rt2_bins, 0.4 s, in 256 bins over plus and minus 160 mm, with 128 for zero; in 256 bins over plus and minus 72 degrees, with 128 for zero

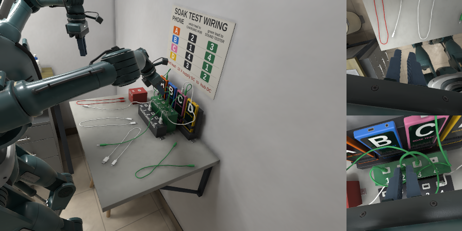R 627 37 177, 57 -1 -82, 0 -100 2, 9. L 328 232 312, 7 -4 -100, -43 -90 0, 13. Base. Camera 192 -689 606, 49 68 -55, 85 -51 14

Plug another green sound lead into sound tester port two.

0 138 135 109 128 106 128 254 128 128 128 128 128 128 226 128 128 128
